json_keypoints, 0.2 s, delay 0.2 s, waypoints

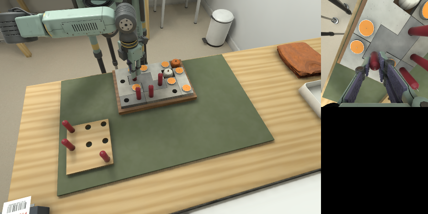R 466 160 108, 0 0 -100, 69 72 0, 19. Base. Camera 1011 282 701, -53 0 -85, -4 100 3
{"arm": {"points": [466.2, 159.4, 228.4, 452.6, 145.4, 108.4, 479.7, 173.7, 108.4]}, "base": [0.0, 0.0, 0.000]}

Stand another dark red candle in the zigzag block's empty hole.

{"arm": {"points": [466.3, 160.0, 226.6, 449.4, 142.1, 106.7, 482.8, 177.1, 106.5]}, "base": [-0.2, 1.0, 0.000]}
